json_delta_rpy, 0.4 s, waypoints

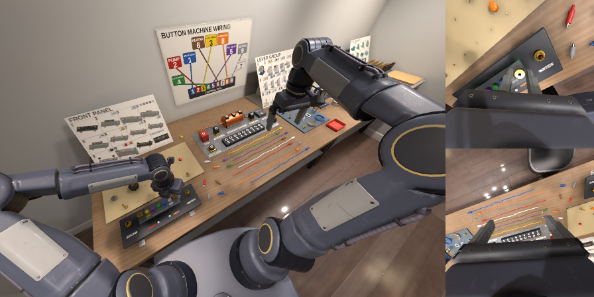R 380 -367 355, 0 0 -100, 0 100 0, 110. L 368 93 82, 0 0 -100, -44 -90 0, 28. Base. Camera 46 -25 705, 62 -20 -75, -31 -95 0

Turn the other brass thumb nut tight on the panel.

{"right": {"position": {"x": 0.2, "y": 0.0, "z": 0.0}}, "left": {"position": {"x": 0.2, "y": 0.4, "z": 0.5}, "rotation": {"roll": 0.0, "pitch": 0.1, "yaw": 17.2}}, "base": {"forward": -0.1, "left": -0.2, "turn_left": 0.0}}
